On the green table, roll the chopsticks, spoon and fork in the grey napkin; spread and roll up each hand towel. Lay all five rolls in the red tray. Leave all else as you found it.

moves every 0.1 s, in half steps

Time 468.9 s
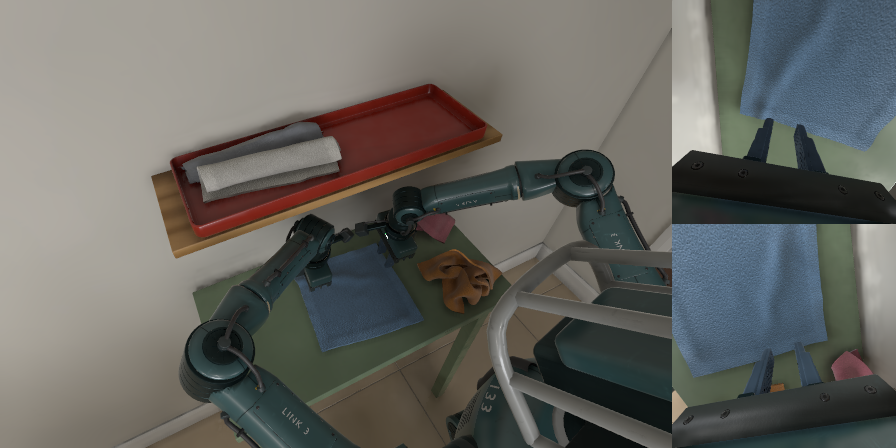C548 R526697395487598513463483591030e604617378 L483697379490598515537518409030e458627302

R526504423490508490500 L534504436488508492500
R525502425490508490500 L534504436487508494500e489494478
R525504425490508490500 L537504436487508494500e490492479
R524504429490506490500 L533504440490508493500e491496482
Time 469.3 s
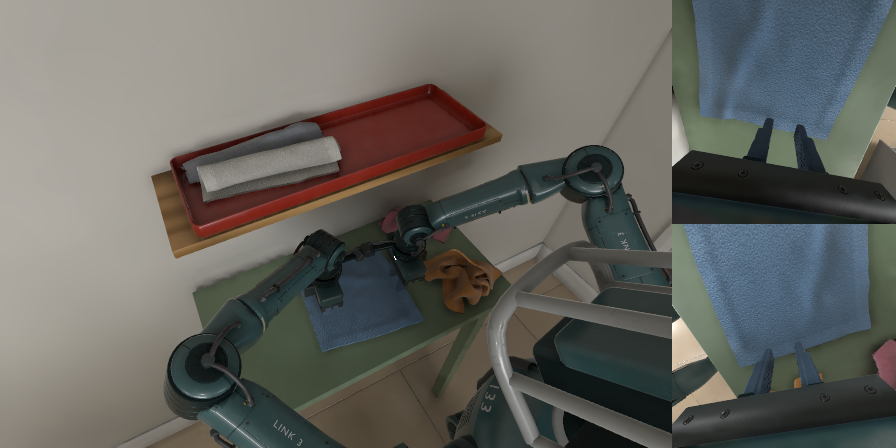C548 R532698377496600506469493595030e604613376 L491697363496600506531507405030e455626297

R516502455493504495500 L520502463493504495500
hold
hold
hold
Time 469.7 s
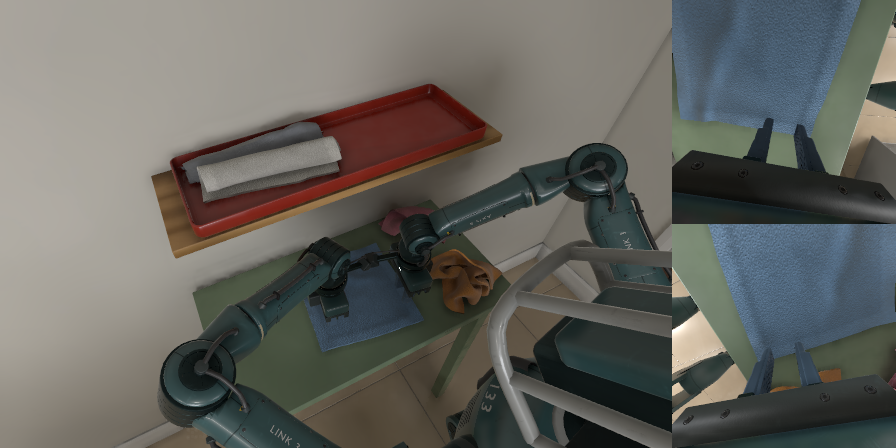C548 R534698371498600503471496596030e604612376 L494698358498600503530504405030e454625295

hold
R500500500
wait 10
R501516491497500498500 L501516491498500499500
R503534485495500497500 L504534483497500498500
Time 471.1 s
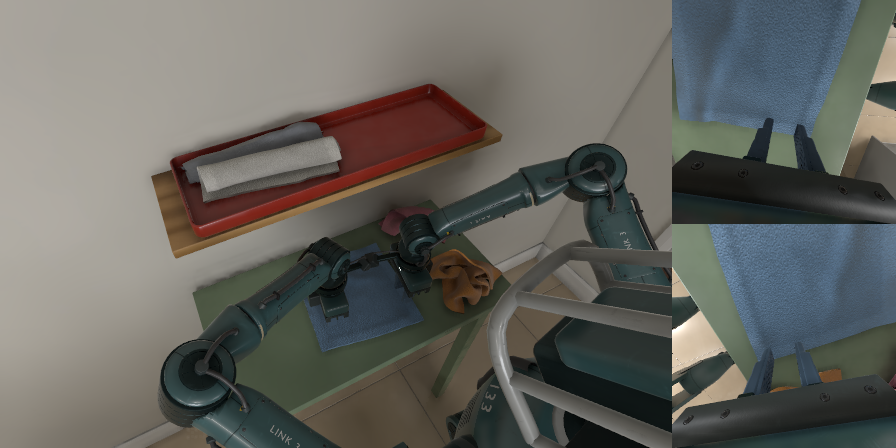C548 R534699371498600503471497596030e604613376 L494699357498600503530503405030e454626295

R504542483495498497500 L505542482495500497500
R504538483497498498500 L506538485495498497500
R503530488 L502530489
R502522497 L501522496
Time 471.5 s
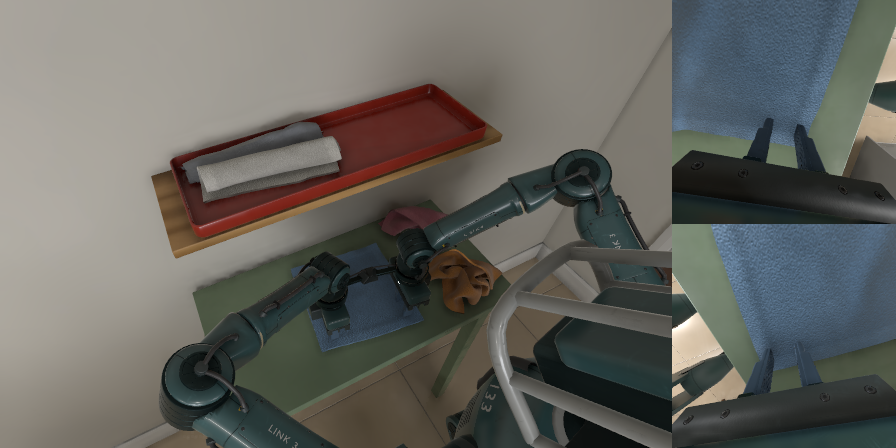C548 R535707367500600500470500595030e601617377 L495707354500600500530500405030e453630296

R500518500 L500518500
R500518500 L500516500
R500512500 L500510500
hold
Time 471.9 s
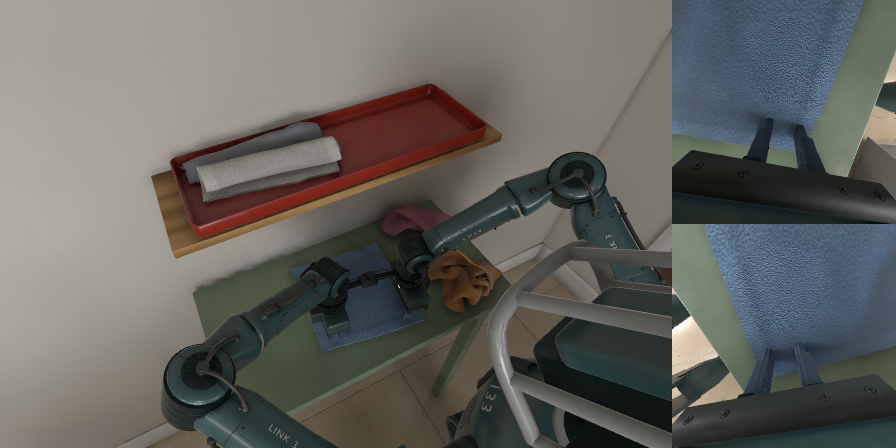C548 R535710367500600500470500595030e600618378 L495709354500600500530500405030e453631296

R500504500498500499500
hold
hold
R500504500500500500495 L498504499500500500495
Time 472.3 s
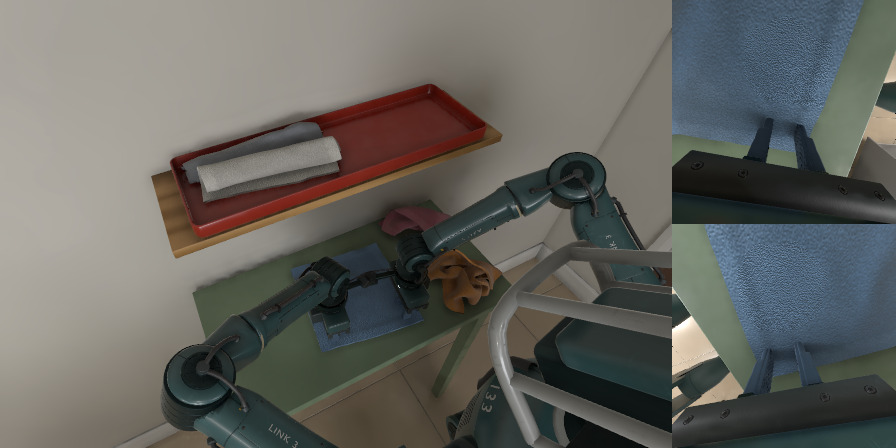C548 R535710367500600500470500595030e600618378 L495710354500600500530500405030e453631296

hold
R500504500500500500495 L500506500499500502495
R500504500500500500495 L500506500499500502495
hold
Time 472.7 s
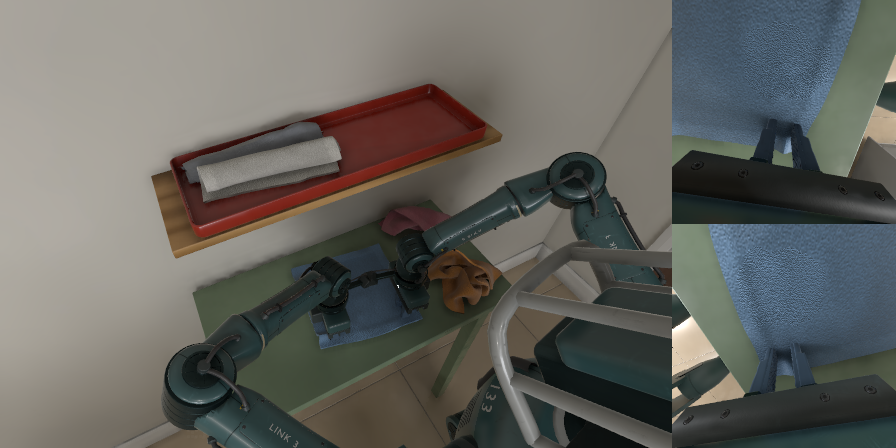C548 R535710367500600500470500595021e600618378 L495710354500600500530500405021e453631296

R502504501498500499495 L498504499498500499495
hold
R502504501500500500495 L498506499500500500495
Le503494502
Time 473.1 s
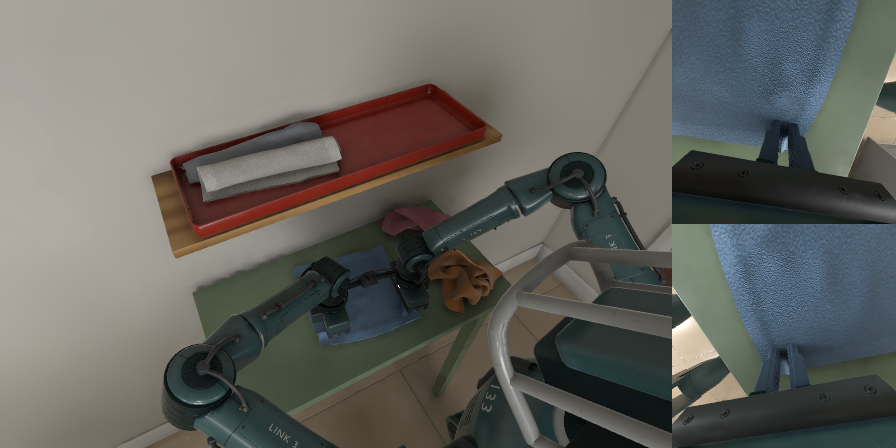C548 R535710367500600499470500595013e600618378 L495710354500600500530500405013e453631296

R500504500500500500496 L498506499500500500496
hold
R502504501500500500497 L500504500498500499497
hold
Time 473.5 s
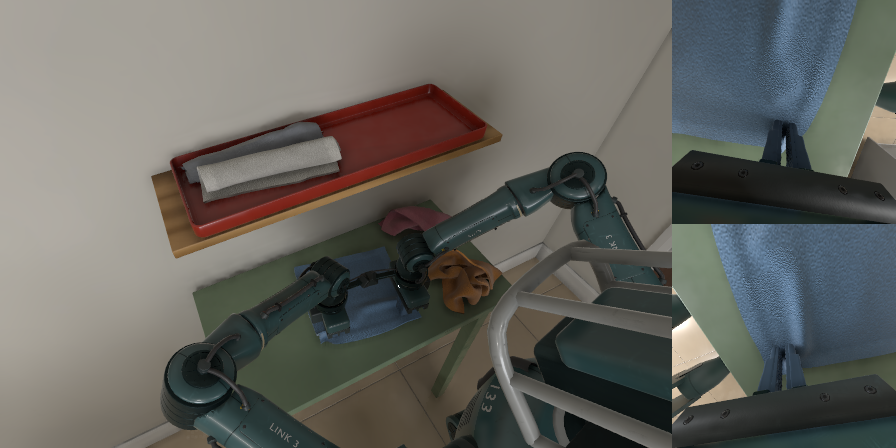C548 R535710367499600500470500595007e600618378 L495709354500600500530500405008e453631296

hold
hold
R502504501499500497497 L498506499500500500497
L498506499500500500504
L498504499499500502504
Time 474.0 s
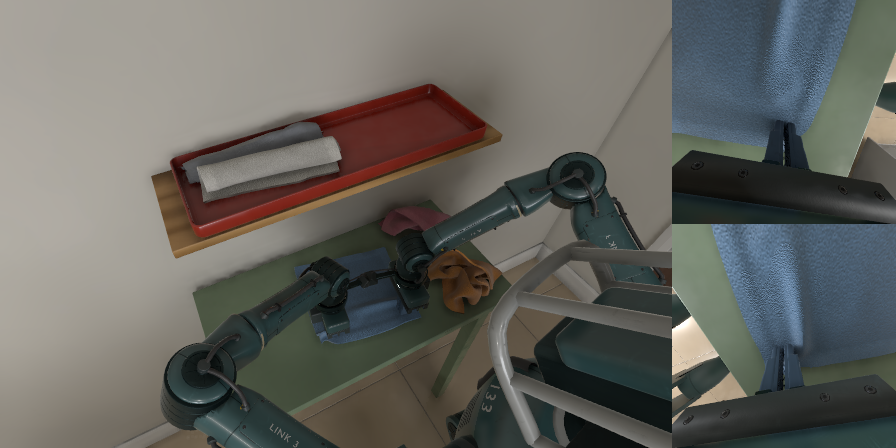C548 R535710367500600499470501595004e600618378 L495710354500600500530500405004e453631296

L500504500499500502504
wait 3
R500504500500500500500
hold
hold
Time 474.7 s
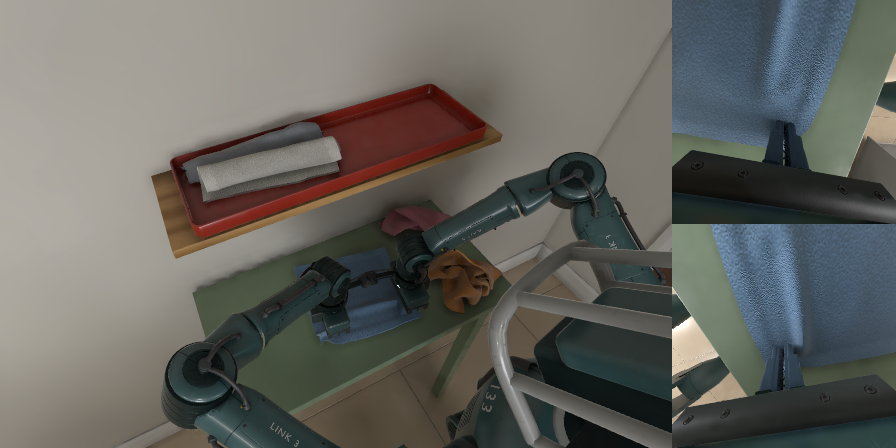C548 R535710367500600500470500595004e600618378 L495710354500600500530500405004e453630296

R505484496502498501500e506480492 L504486491502498501500
R508466491506496502500 L507466483506496502500
R510454490508494503500 L509454480508494503500
R508450488508494503500 L509452480505494503500
